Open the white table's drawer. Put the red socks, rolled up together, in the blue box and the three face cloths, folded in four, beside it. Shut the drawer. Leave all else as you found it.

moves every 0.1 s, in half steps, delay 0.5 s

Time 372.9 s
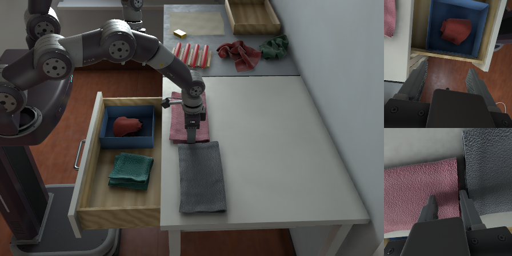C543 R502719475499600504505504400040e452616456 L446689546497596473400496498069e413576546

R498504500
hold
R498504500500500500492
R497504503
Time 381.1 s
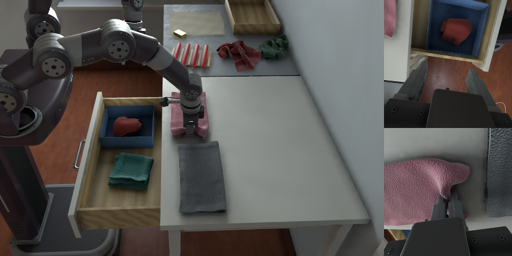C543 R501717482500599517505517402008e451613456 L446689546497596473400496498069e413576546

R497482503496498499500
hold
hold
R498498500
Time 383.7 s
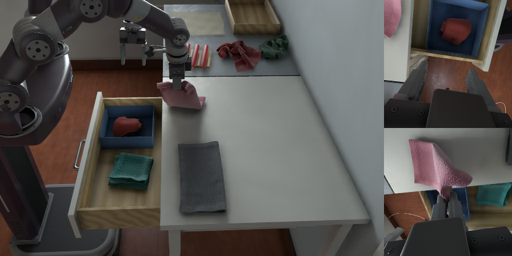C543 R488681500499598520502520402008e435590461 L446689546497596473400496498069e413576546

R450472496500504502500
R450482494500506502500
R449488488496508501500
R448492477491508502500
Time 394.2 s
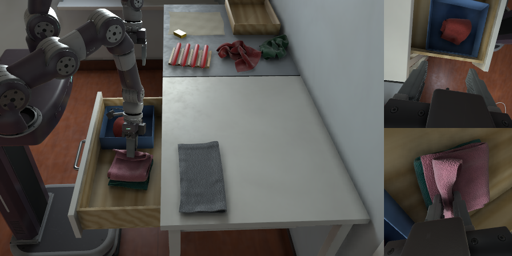C543 R447742472494591458487458410020e439621486 L446689546497596473400496498069e413576546

R500476508511500498500
R499474504511500498500
R500472502511500498500
R500472500511500498497
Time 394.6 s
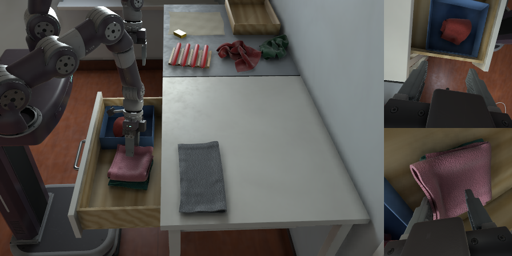C543 R448740475495592461487460409058e438619486 L446689546497596473400496498069e413576546

R498474500511500498500
R499474498511500498500
R499474496511500498500
R499474496511500498497
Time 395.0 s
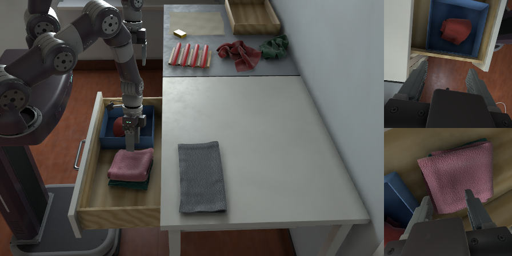C543 R448735477496595468487468406058e437613484 L446689546497596473400496498069e413576546

R499474496511500498500
R499476494509500498500
R498482493507500498500
R497488495506500499500
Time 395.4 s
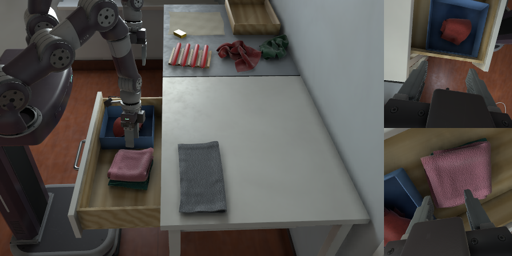C543 R448729478497597476487476404055e436606480 L446689546497596473400496498069e413576546

R499492496
hold
hold
hold
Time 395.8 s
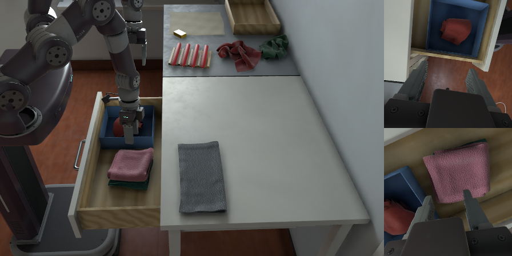C543 R448724477498599484486484402052e435599475 L446689546497596473400496498069e413576546

R501492496499498496500
R505482495498496489500
R512472493499496485500
R517466490498496481497
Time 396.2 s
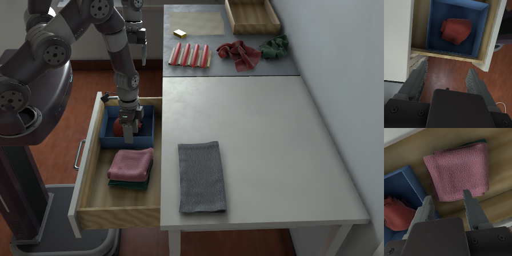C543 R448722476498599486486486402052e436598474 L446689546497596473400496498069e413576546

R523464489501494480500
R528464488505494479500
R532464487510496478500
R536466488513496481500
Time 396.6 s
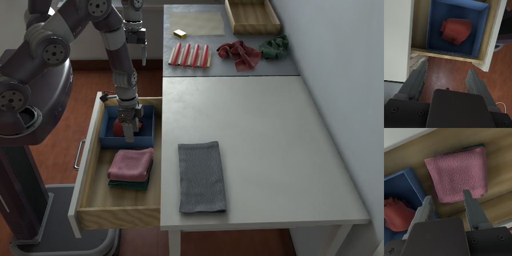C543 R449720476504599486488486402052e434596474 L446689546497596473400496498069e413576546

R542468490516496483500
R544472488518496486500
R546476489516496494500e509490457
R552480488515496499500e512494458
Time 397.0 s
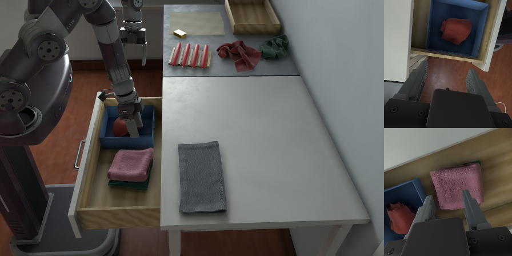C543 R456712474520597489490491401049e431589471 L446689546497596473400496498069e413576546

R555484487512496503500e515500463
R555486487507496504497e517504471
R542490488501496502500e514504483
R524496487497498503500
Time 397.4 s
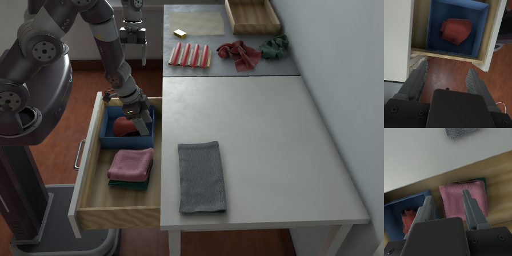C543 R465706472531595503493505400049e430584463 L446689546497596473400496498069e413576546

R513500489495498503500
R513500491495498503500
R515498491495498503500
R516498492495498503500
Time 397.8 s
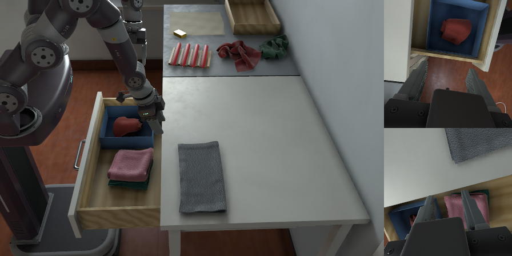C543 R478703470528595510495512401046e434584454 L446689546497596473400496498069e413576546

R527498490492498506500
R541498485489496510500
R549498483488496514500
R553500486490496514497
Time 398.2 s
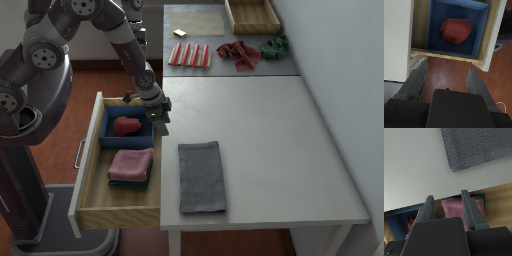C543 R481703469525596508496509401046e436585453 L446689546497596473400496498069e413576546

R555504487493494513497
R552508488493494513500
R550510490495494513500
R547512491495496513500
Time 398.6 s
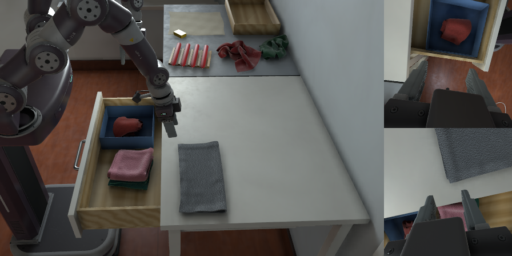C543 R489703466519598502498503400046e439588452 L446689546497596473400496498069e413576546

R539512493496496509500
R530510495497496505500
R517506496497498503500
hold
